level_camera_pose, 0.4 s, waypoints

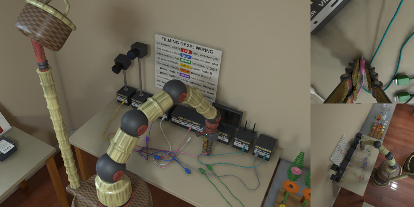R 295 1388 1266, -2 100 -1, 36 0 -93, 15. Base. Camera 2271, -1 63 78, 100 1 0
R574847566498600499536500407015 B500500500

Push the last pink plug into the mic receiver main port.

R573847565498600499537500407000
